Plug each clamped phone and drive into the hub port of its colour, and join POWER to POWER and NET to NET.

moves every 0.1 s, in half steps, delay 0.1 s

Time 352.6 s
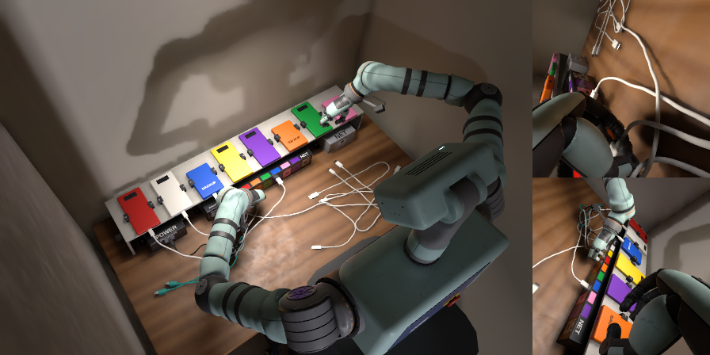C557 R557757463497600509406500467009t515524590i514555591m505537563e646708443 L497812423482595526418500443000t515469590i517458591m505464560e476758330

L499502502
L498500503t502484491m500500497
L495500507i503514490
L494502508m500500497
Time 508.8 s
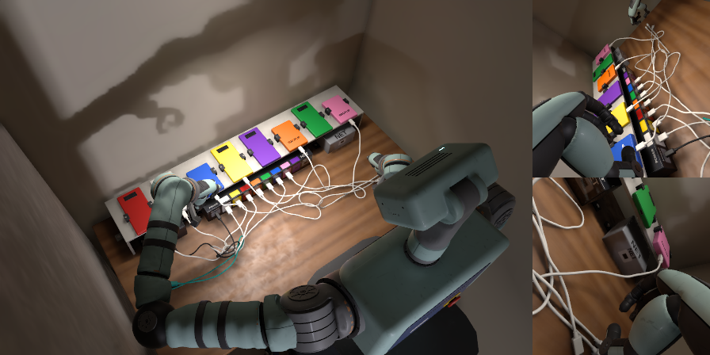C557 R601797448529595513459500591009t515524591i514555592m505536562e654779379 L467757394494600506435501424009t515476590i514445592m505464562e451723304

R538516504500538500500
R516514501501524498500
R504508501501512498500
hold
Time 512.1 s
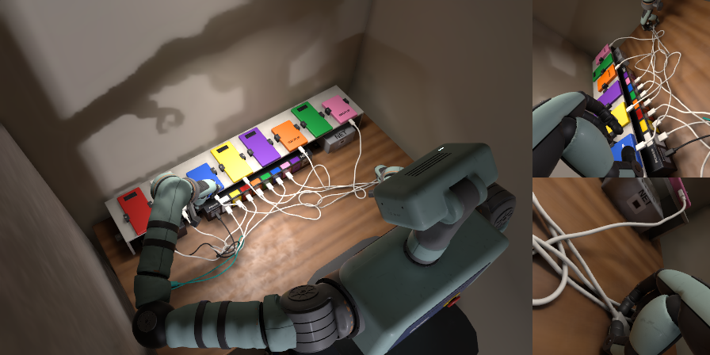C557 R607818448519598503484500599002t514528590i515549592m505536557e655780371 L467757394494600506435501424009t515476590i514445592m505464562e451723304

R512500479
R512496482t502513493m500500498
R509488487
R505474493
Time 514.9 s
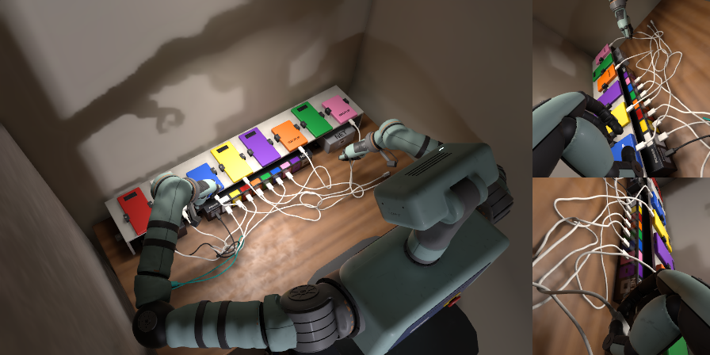C557 R575795458496596528401501486002t514528591i515549592m505537553e664756414 L467757394494600506435501424009t515476590i514445592m505464562e451723304

R447500539503444502500e428496548
R452502542503454502500e424492545
R466502535502468501500e440492532
R481502521502482501500
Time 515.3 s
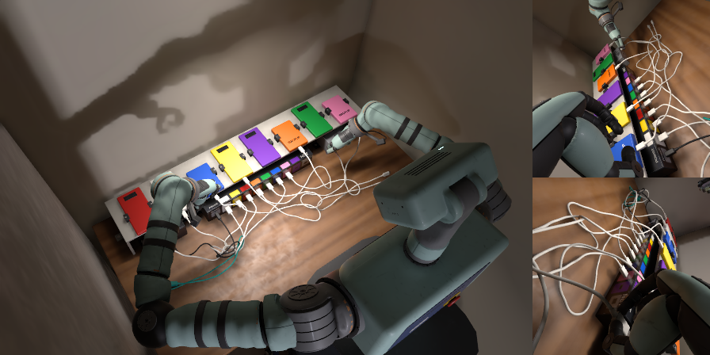C557 R563794467484595526414500449002t514528591i515549592m505537553e649754426 L467757394494600506435500424009t515476590i514445592m505464562e451723304

R492502509502492501500
hold
hold
hold
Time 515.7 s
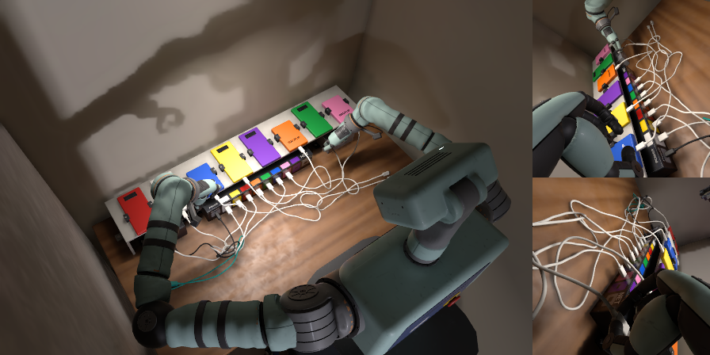C557 R561795469482595525417500444002t514528591i515549592m505537553e643753428 L467757394494600506435501424009t515476590i514445592m505464562e451723304

hold
hold
hold
hold
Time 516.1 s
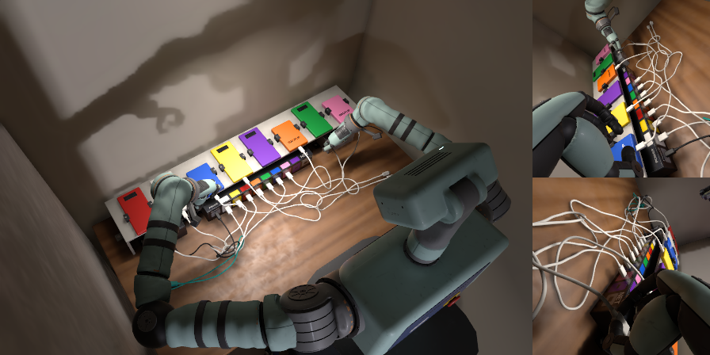C557 R561795469483595525417500444002t514528591i515549592m505537553e643753428 L467757394494600506435501424009t515476590i514445592m505464562e451723304

hold
hold
hold
R502500501
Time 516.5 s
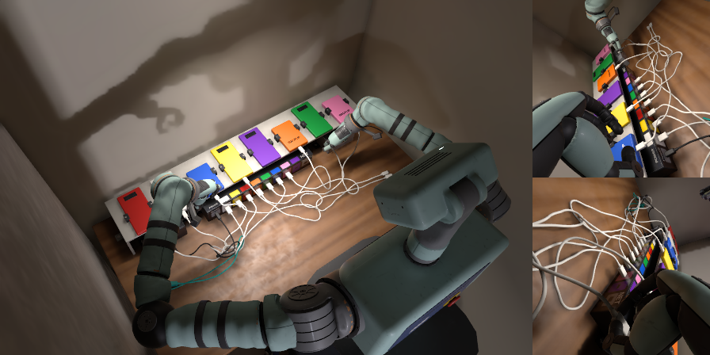C557 R561795469483595525417500444002t514528591i515549592m505537553e643753428 L467757394494600506435501424009t515476590i514445592m505464562e451723304

R504500515497498498500
R507500529492496497500
R505500532489496498500
R501500530489496498500
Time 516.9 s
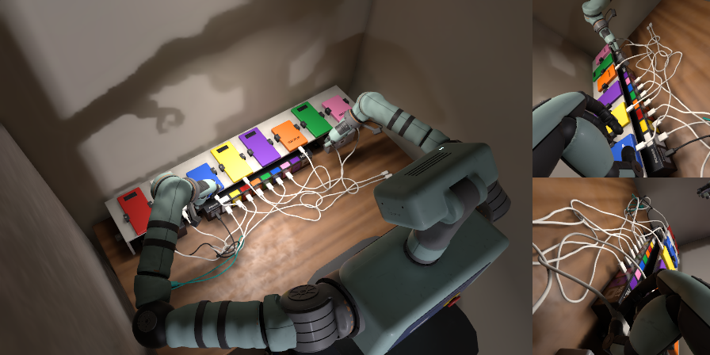C557 R562794473483596521418498442002t514528591i515549592m505537553e641752430 L467757394494600506435501424009t515476590i514445592m505464562e451723304

R498500521494496498500
R496500509
R498502503498500499500
hold
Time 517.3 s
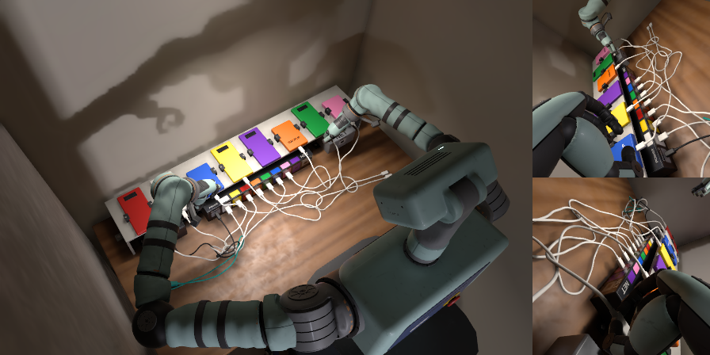C557 R562795477484597516419497441002t514528591i515549592m505537553e635749433 L467757394494600506435501424009t515476590i514445592m505464562e451723304

hold
R501500498
hold
R500500500
R498500503
R498500503
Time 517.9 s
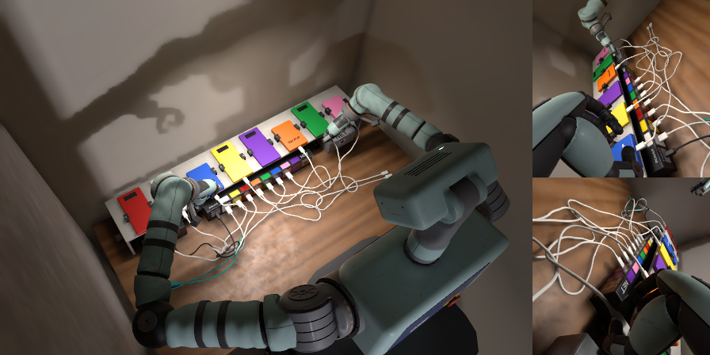C557 R562794478484597516419497441002t514528591i515549592m505537553e634749433 L467757394494600506435501424009t515476590i514445592m505464562e451723303

R496500502
R496500502
R498502503
R499502504
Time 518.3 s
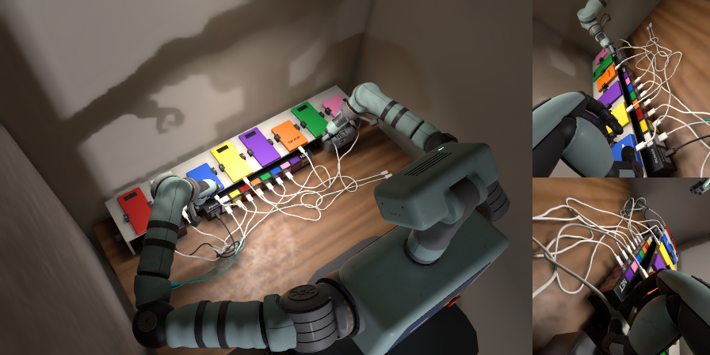C557 R561794478484597516419497441002t515528591i515549592m505537553e633749434 L467757394494600506435501424009t515476590i514445592m505464562e451723304

R499500504
hold
hold
R499502502
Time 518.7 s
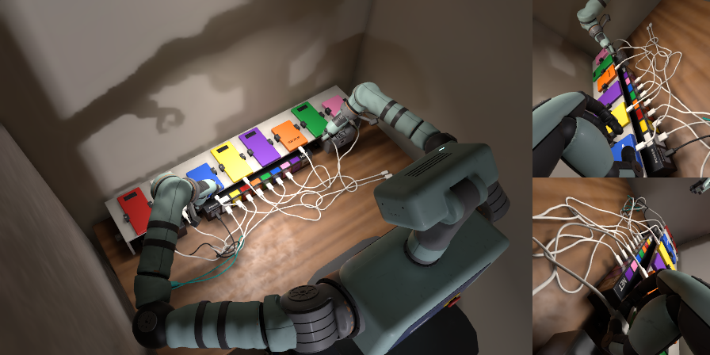C557 R561794479484597516419497441002t516528590i515549592m505537553e632748434 L467757394494600506435501424009t515476590i514445592m505464562e451723304

hold
R499500502
hold
hold
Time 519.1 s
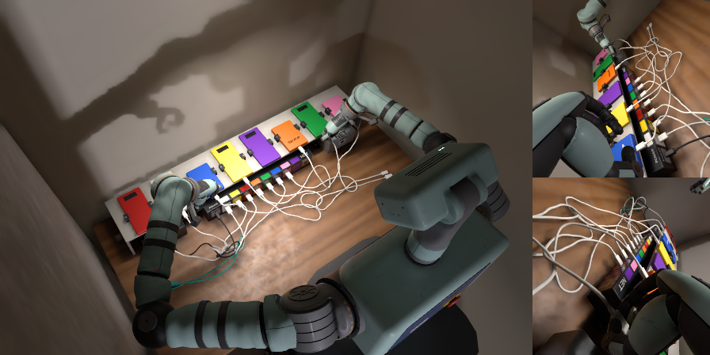C557 R560794479484597516419497441002t516528591i515549592m505537553e632748434 L467757394494600506435501424009t515476590i514445592m505464562e451723304

hold
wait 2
R501500503500498500500t500515492i504484490
R501500506499496502500t500518489i504482487
R500502507498494503500i504481487
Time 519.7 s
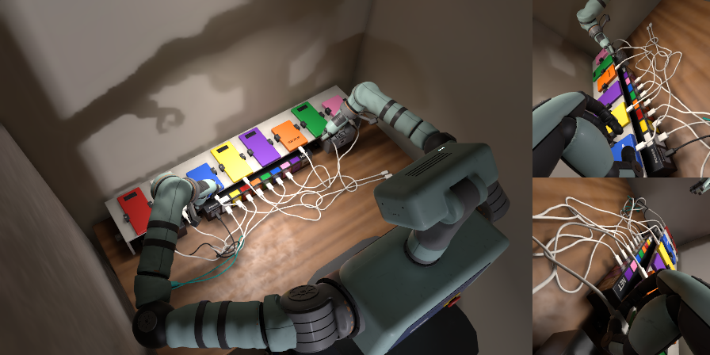C557 R560794479484597515420496440002t516528591i515549592m505537553e632748434 L467757394494600506435501424009t515476590i514445592m505464562e451723304

R498502506498494503500m500501499
R498500506499494502500i504481486
R498500506499494502500
R497500505499494504500
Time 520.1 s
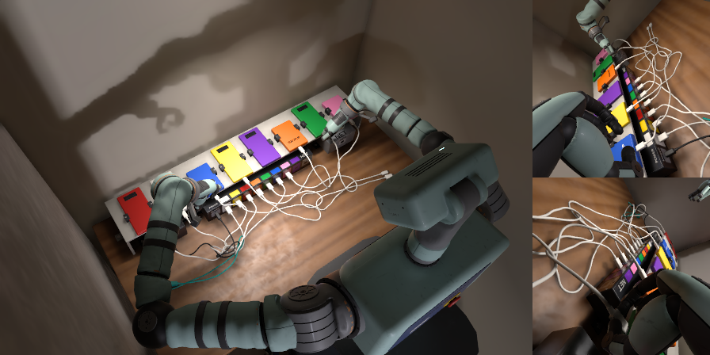C557 R560794480481597513423494436002t516528591i516549592m505538552e629748435 L467757394494600506435501424009t515476590i514445592m505464562e451723304

R495502507
R495500507499498502500
R495500507
R497500508
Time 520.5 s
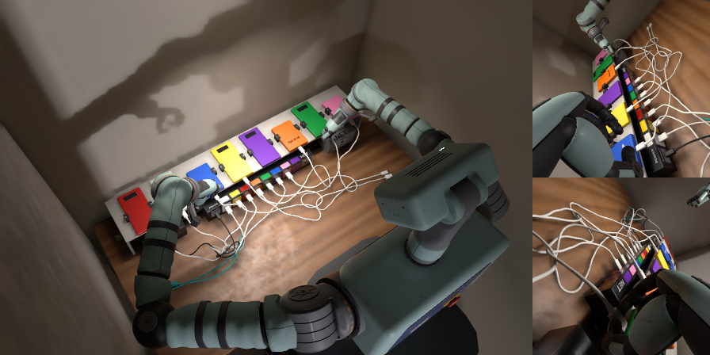C557 R560794480479597512425492434002t516528591i516549592m505538552e628747435 L467757394494600506435501424009t515476590i514445592m505464562e451723304

R498500506
hold
hold
R498502506
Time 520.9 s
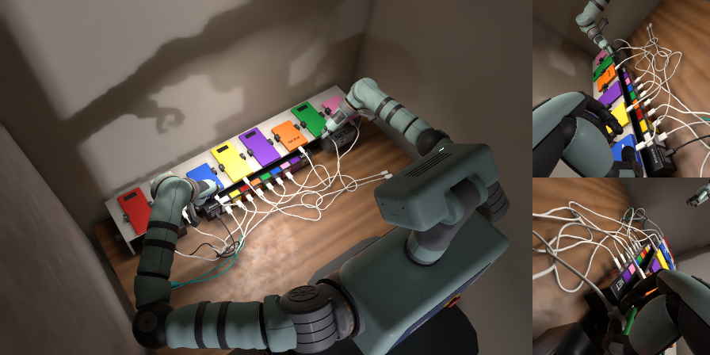C557 R559794481479597512425492434002t516528591i516549592m505538552e626747436 L467757394494600506435501424009t515476590i514445592m505464562e451723304

hold
R498502506
R497502508
hold
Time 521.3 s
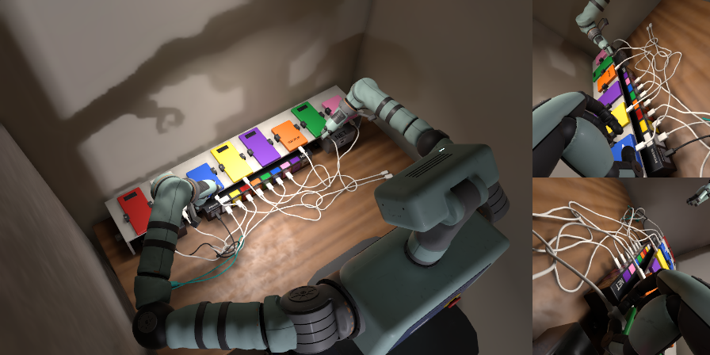C557 R559794481479597512425492434002t516529591i516549592m505538552e626747436 L467757394494600506435501424009t515476590i514445592m505464562e451723304

R497502508
R499502509
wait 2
R501502506t499510495i502489494
R501502503t499500500i500499500
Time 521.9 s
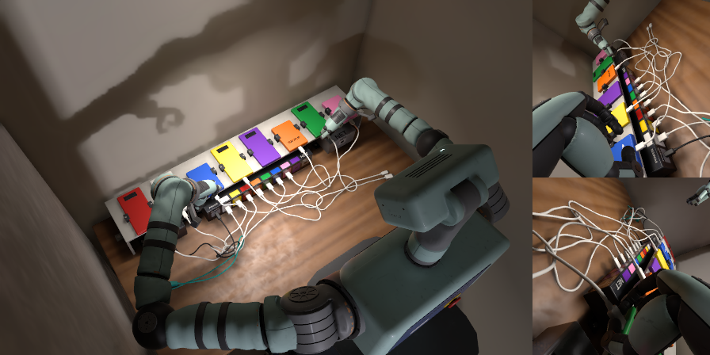C557 R559794481479597512425492434002t517529591i516549592m505538552e625746436 L467757393494600506435501424009t515476590i514445592m505464562e451723304

R503502499t500499500i500501500
R505502496501500498500t500498500i498502500
R507502490509506494500t500497500i499502500
R510502482516514494500t500497500i499502500
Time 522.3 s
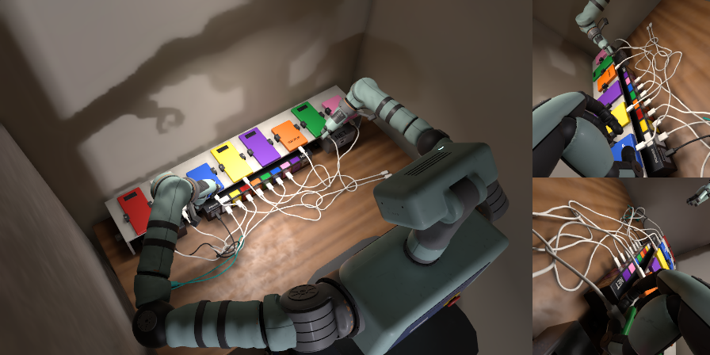C557 R559794481480597513425493435004t517528591i517551593m505538552e627747436 L467758394494600506435501424009t515476590i514445592m505464562e451723304

R512502479516516499500
R511504481511514505500i499502499m500499502
R505504489504508505500t499500500m500498506
Rm500498506
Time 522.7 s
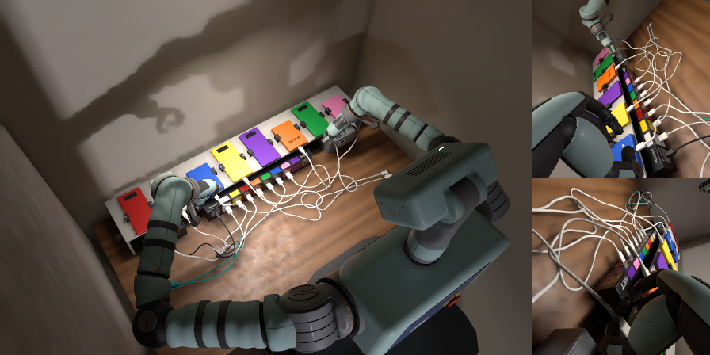C557 R561795478483595525418500443008t517525591i516553593m505538553e637751432 L467757394494600506435501424009t515476590i514445592m505464562e451723304

R499502497500500500500t498501500m500499506
Rm500500505
hold
Rt500502500i500497500
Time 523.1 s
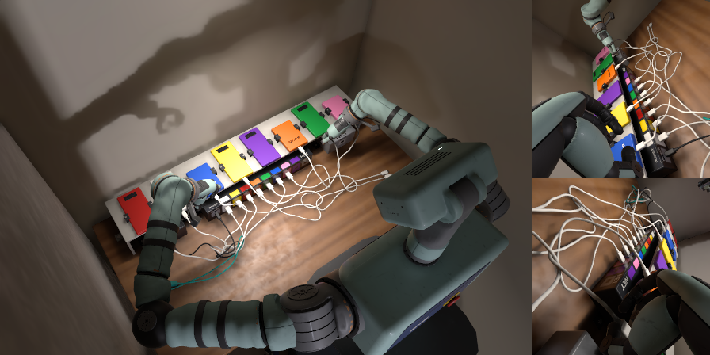C557 R561795477483595525417500444007t515525591i515554592m505536560e638751431 L467758394494600506435501424009t515476590i514445592m505464562e451723304

R502500501t500504500i500495500
Ri500495500
Ri501495500
Rt500502500i501495500
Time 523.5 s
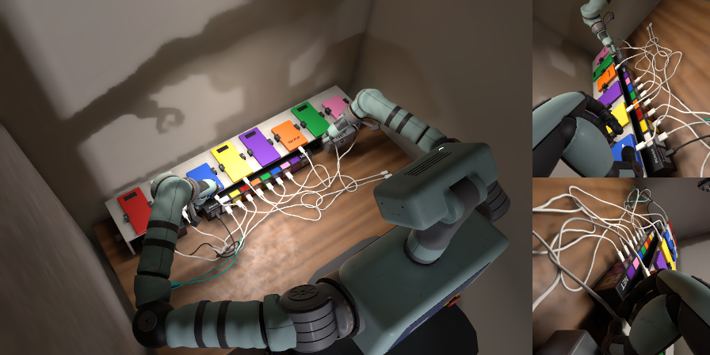C557 R561795478483595525417500444002t515528591i515550592m505536562e638751431 L467757394494600506435501424009t515476590i514445592m505464562e451723304

Rt500498499i500499499
Rt500504497i501494496m500500499
Rt501509494i502491493m500500497
R500502500t501512494i502488493
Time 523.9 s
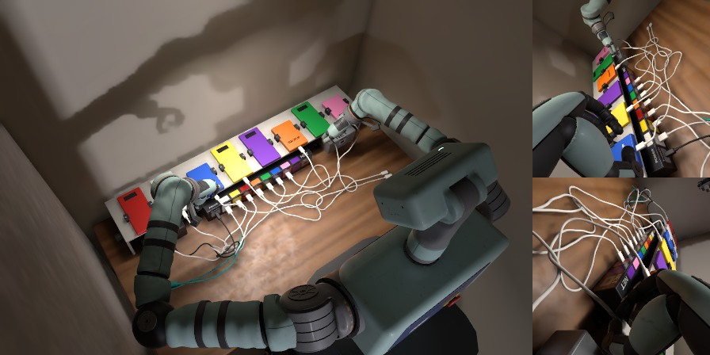C557 R561795477483595525417500444001t515528590i516547592m505536562e638751431 L467757394494600506435501424009t515476590i514445592m505464562e451723304

R499500502t501508497i501493496m500500497
R498500503i500492496m500500497
R495500507t500509496i500491495
R494500508t500510496m500500497
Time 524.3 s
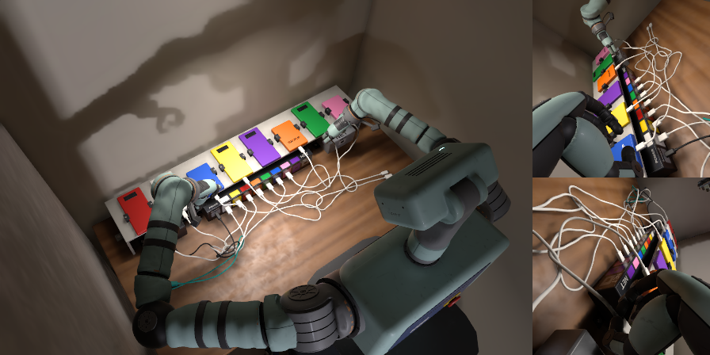C557 R561795478483595525417500444000t516531589i517545591m505536558e637751432 L467757394494600506435501424009t515476590i514445592m505464562e451723304

R492500512t500510495i501489494
R493502514t500511494m500501498
R492500516i501488493
R489500519t500512494
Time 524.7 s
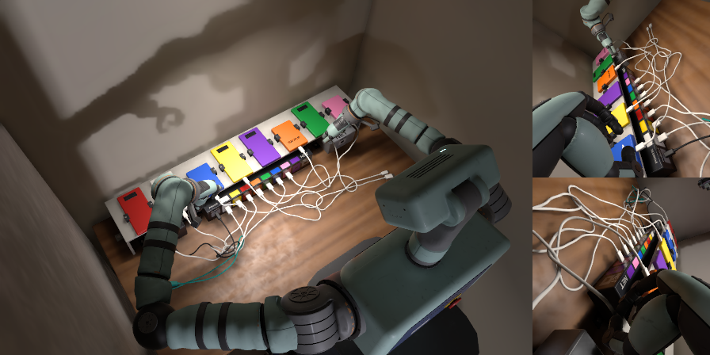C557 R561795478483595525418500443000t517532589i517545591m505537555e636751432 L467757393493600507435501424009t515476590i514445592m505464562e451723304

Rt500512493i502487492
Rt500513493
hold
Rt500514492i502486491
R491500520
R494500515t499509495i501491494m500500502
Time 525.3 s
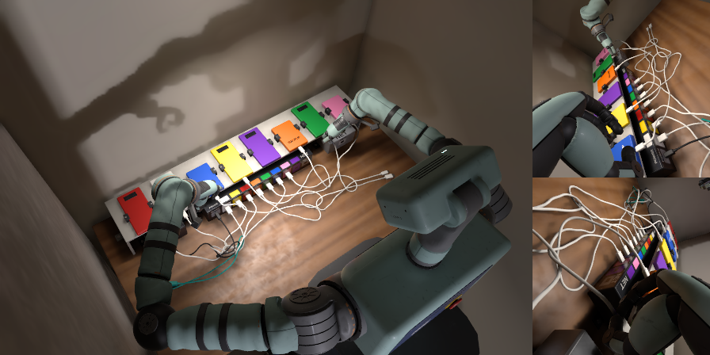C557 R561795478483595525418500443000t517532589i517545591m505537555e636751432 L468757393493600507435501424009t515476590i514445592m505464562e451723304

R499500509t498499499i499501499m500500505
R501502503500502500500t498492502i498509501m500499507
R503500499t497491502i497511501m500499506
R503496499t498491502i498512502
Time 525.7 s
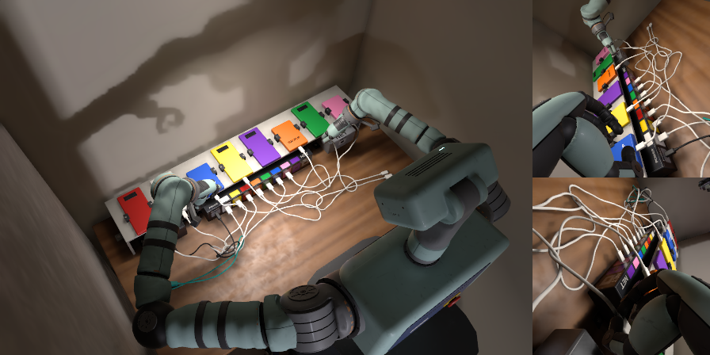C557 R561795478483595526417500444001t516529590i516548590m505537560e637751432 L467757394494600506435501424009t515476590i514445592m505464562e451723304

R502494497500502500500i498510501
R505484489500510500500t500499500i499502501
R512470482502520501500i500498500
R529462476503540502500
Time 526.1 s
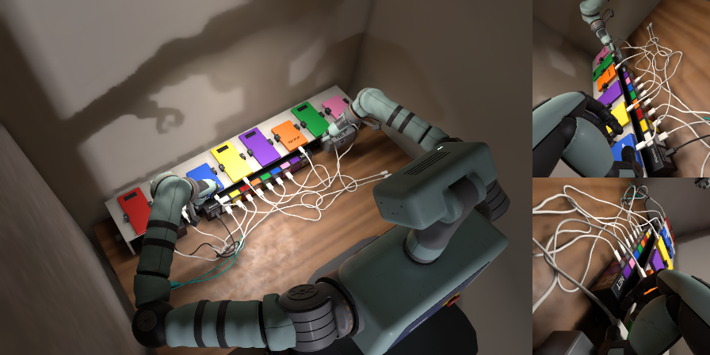C557 R562792477484595527414500448012t514522591i514558592m505536562e640751431 L467758394494600506435501424009t515476590i514445592m505464562e451723304

R540462469504558501500
R549474468506566502500
R552490470506568502500e568508457
R554504474506570502500e548522451
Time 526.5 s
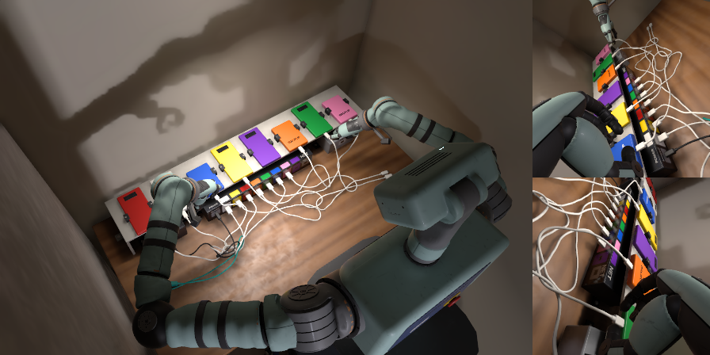C557 R572785471498594535400501490010t514523591i514556592m505536562e657748426 L467757394494600506435501424009t515476590i514445592m505464562e451723303

R555512480507570500500e532532449
R561516478506570499500e522540447
R567518476507570497500e514544444
R576522474508570496500e511544437
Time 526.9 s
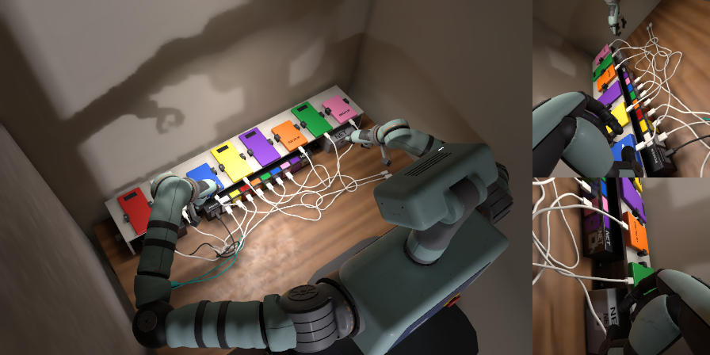C557 R585787466517592536409500542010t514523591i514556592m505536562e665755414 L467758394494600506435501424009t515476590i514445592m505464562e451723304

R585528471505566496500e510542432
R595534468503558495500
R599538466502552494500
R588542470502550494500
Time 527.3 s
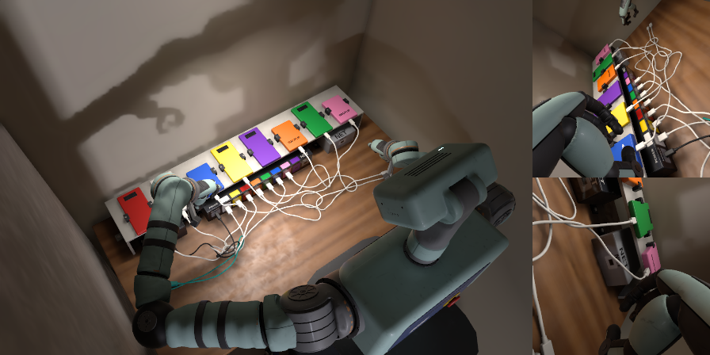C557 R605792459534590527439499579010t514523591i514556592m505536562e669764399 L467757394494600506435501424009t515476590i514445592m505464562e451723304

R570542475502548494500
R542532485500536493500
R516520494499524494500
R504512498499512497500
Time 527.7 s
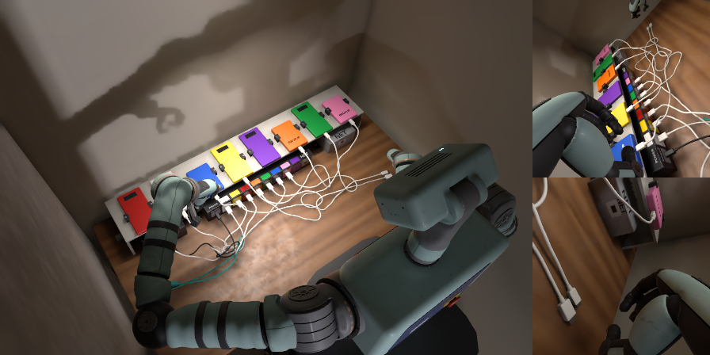C557 R618799454543589516466500594010t514523591i514556592m505536562e670769386 L467757394494600506435501424009t515476590i514445592m505464562e451723304

hold
hold
hold
R508530506500502500500t499495500i499505500
R517558511
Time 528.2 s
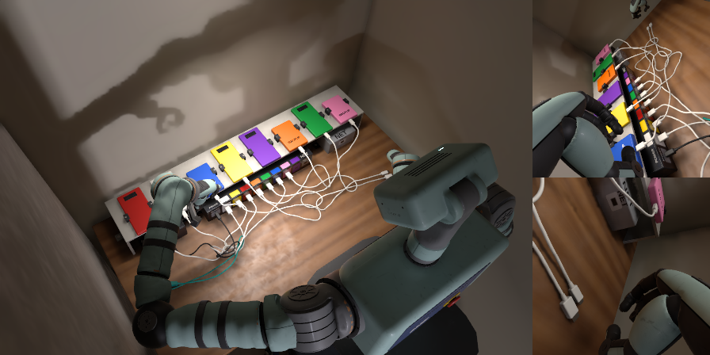C557 R618800454545588515469500595010t514523591i514556592m505536562e667771385 L467757394494600506435501424009t515476590i514445592m505464562e451723304

R518566512500502500500e512490503
R515564510500502500500e508492506
R509550504e502496504
R504532501
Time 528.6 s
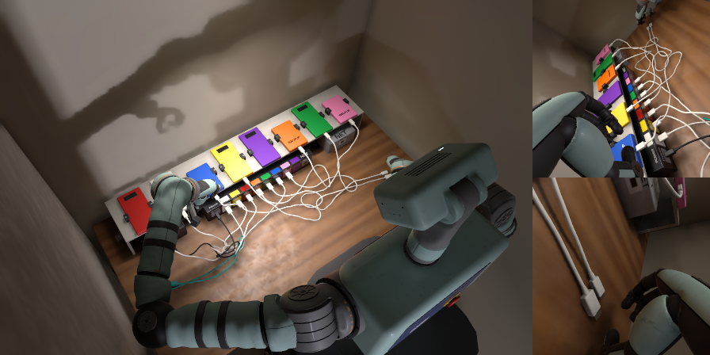C557 R622813457545588514471500596017t514518591i514560592m505536562e669769386 L467757394494600506435501424009t515476590i514445592m505464562e451723304

R503518499
R498512499
R489506495
R480502494
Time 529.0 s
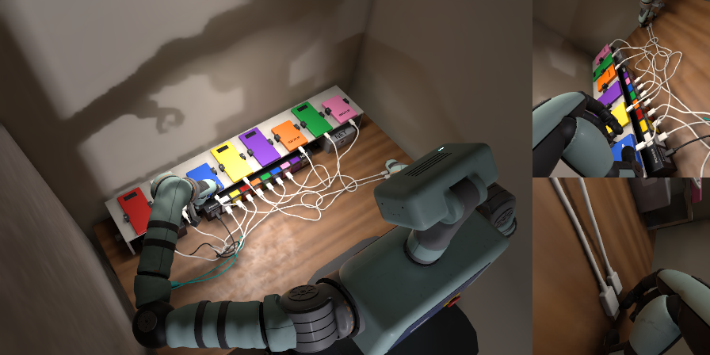C557 R622818457545588514471500596017t513518591i514561592m505536562e669769386 L467757394494600506435501424009t515476590i514445592m505464562e451723304

R476502493
R475502490
R475502490
R478502493
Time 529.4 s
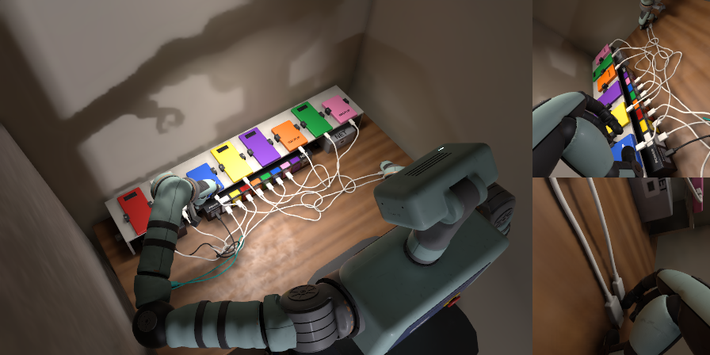C557 R617818455545588514471500596017t513518591i514561592m505536562e665772385 L467757394494600506435501424009t515476590i514445592m505464562e451723304

hold
R501504498
R507506500
R507506500
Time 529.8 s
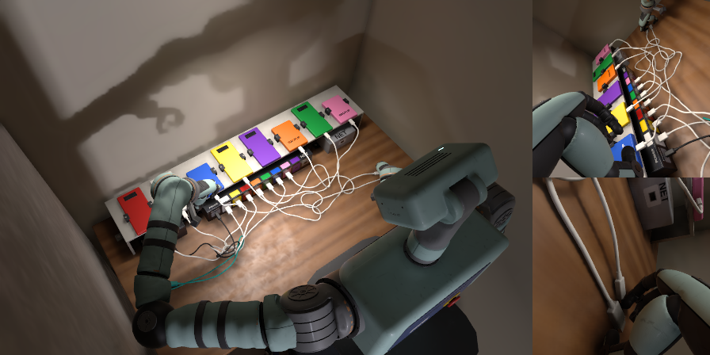C557 R614818455545588514471500596017t513518591i514561592m505536562e663774385 L467757394494600506435501424009t515476590i514445592m505464562e451723304

Rt501500500
hold
hold
R503496499t501503500i500498500
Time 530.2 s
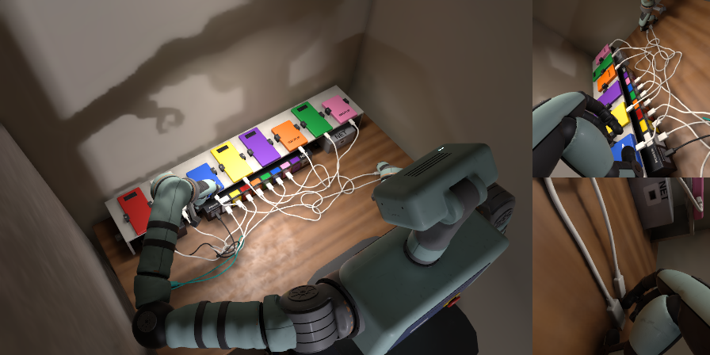C557 R615818455545588514471500596017t514518590i514560591m505536562e663773385 L467757394494600506435501424009t515476590i514445592m505464562e451723304

R503490499t501508498i501492498m500500499
R495490497500496500500t502516494i503485493m500500497
R487492494500490500500t502521491i504481490
R486498493500488500500t499497501i499503502m500500501e509492511
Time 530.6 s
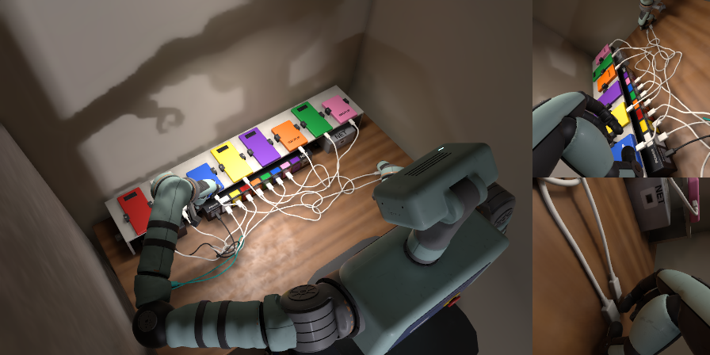C557 R614816454545588515468500595001t515529587i516550587m505536561e664773385 L467757394494600506435501424009t515476590i514445592m505464562e451723304

R487506494500490500500t499490505m500500502
R493512495500494500500
R498514499t500494502i499505502
R501516498
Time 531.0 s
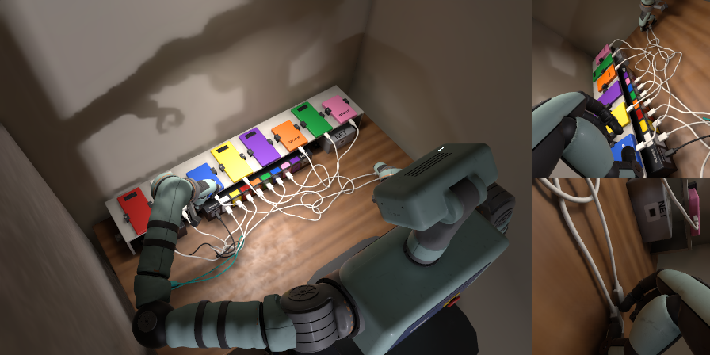C557 R611817454544588518463500593009t514524590i515556590m505536562e665772387 L467757394494600506435501424009t515476590i514445592m505464562e451723304

R502516497i500502502
hold
R501516498497500501500i500502503
Ri499502504
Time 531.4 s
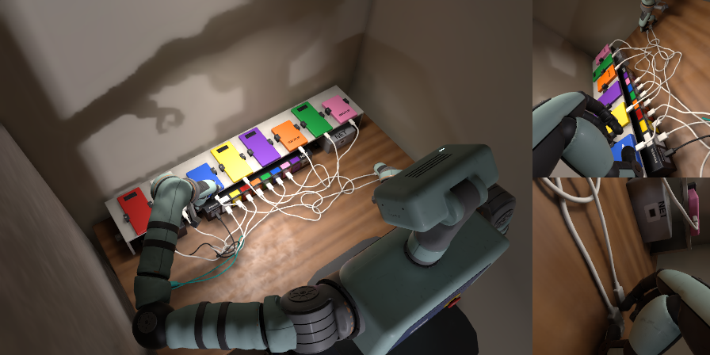C557 R611817454543588519463499593011t515523590i515556590m505536562e665772386 L467757394494600506435501424009t515476590i514445592m505464562e451723304

hold
Rt499496500i498507504
R501514498t499491500i498514503
R503510499t499492500i498515503
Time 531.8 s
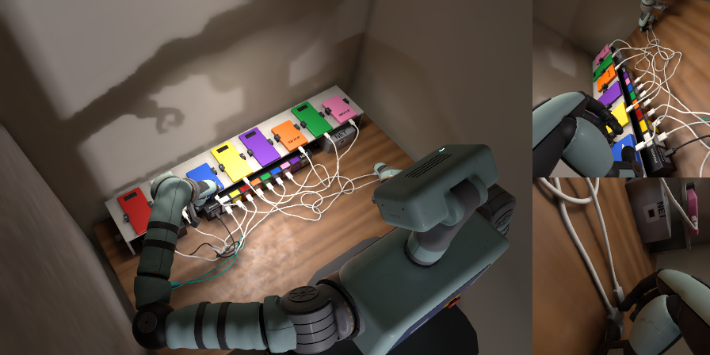C557 R611817454543588519463499593013t514521590i514556590m505536562e665772386 L467757394494600506435501424009t515476590i514445592m505464562e451723304

Ri498515503
R503512502i499511502
R503514499i499508502
R503514499
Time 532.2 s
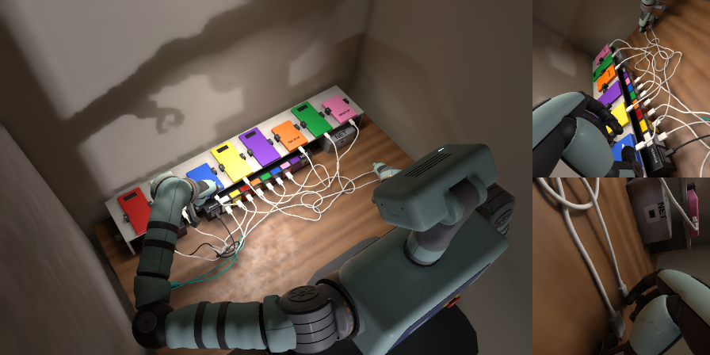C557 R611817453543588518462499593026t514514590i513569592m505536562e665772386 L467757394494600506435501424009t515476590i514445592m505464562e451723304

Ri500501501
Ri501498500
Ri501497500
Ri501496500
Ri501495500
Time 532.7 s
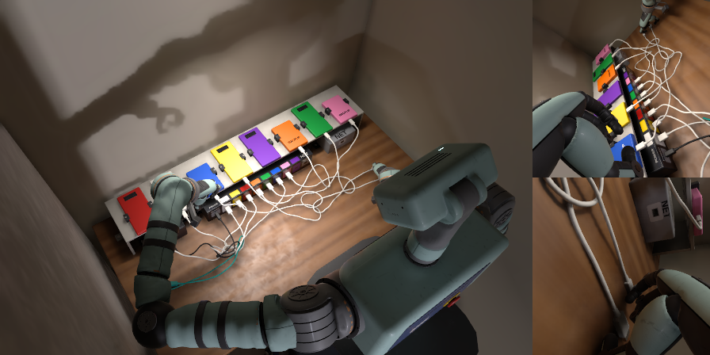C557 R611818454543588518462500593027t513514590i512571593m505536562e665772386 L467757394494600506435501424009t515476590i514445592m505464562e451723304

Ri501495499
Rt500504500
R501506498t501509500i501492499
Rt500505500i500496500
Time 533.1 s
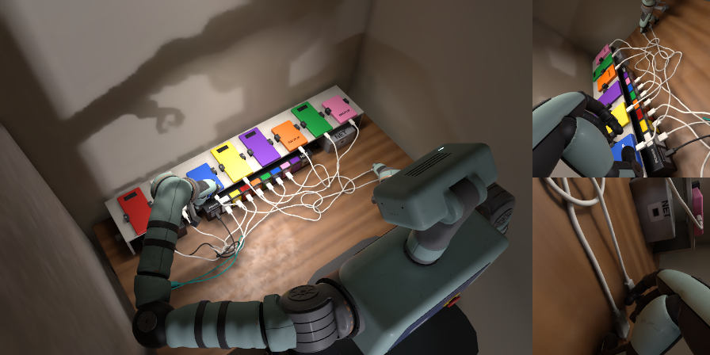C557 R611818454543588518463500593024t513514590i513566592m505536562e665772386 L467757394494600506435501424009t515476590i514445592m505464562e451723304

Rt500502499i501495498m500500499
Rt501509497i502488496m500500498
Rt502517494i504481492m500500497
Rt502518493i503483492m500500497
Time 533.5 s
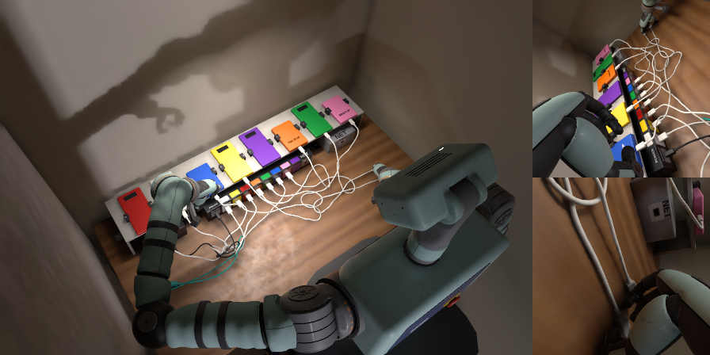C557 R611819453543588517463500593014t514521589i514559590m505536561e665772386 L467757394494600506435501424009t515476590i514445592m505464562e451723304

Rt502515494i502487495m500500497
Rt502512496i501490497m500500497
Rt501507497i501493499
Rt501503498i500496499m500500497
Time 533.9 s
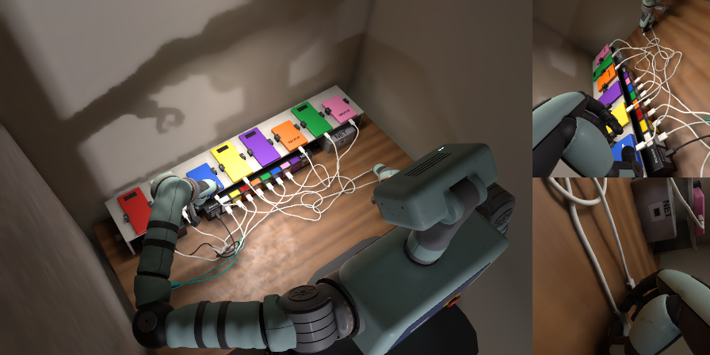C557 R611819453543588517463500593004t514527589i516553589m505536557e665772386 L467757394494600506435501424009t515476590i514445592m505464562e451723304

Rt501501498i500497499
Rt500500499i500499499m500500498
R503502499i500499500
R503500499t500501500i500500501m500500501
